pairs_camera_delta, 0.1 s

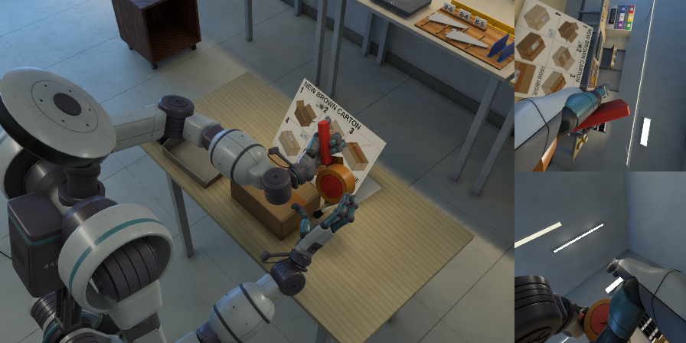R 183 73 1475, 15 -92 35, 67 -17 -73, 119, tips 22 -43 131, 30 158 133, 6 159 133. L 266 -95 1486, 86 -37 -36, -24 32 -92, 0, tips 84 -118 98, 31 -51 93, 7 -55 85. Base. Camera 1483, -1 -66 -75

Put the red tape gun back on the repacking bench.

R: position x=+15 y=-15 z=+9 rotation rx=-1.4 ry=+1.2 rz=-0.4 thumb thumb_x=-1 thumb_y=+11 thumb_z=+10 index index_x=+0 index_y=-11 index_z=+10 middle middle_x=+0 middle_y=-10 middle_z=+10 | L: position x=+0 y=+0 z=+0 rotation rx=-0.5 ry=-0.2 rz=+0.2 thumb thumb_x=-1 thumb_y=+0 thumb_z=+1 index index_x=+1 index_y=+0 index_z=-6 middle middle_x=+1 middle_y=-2 middle_z=-6 | base forward=+0 left=+0 turn_left=+0.0
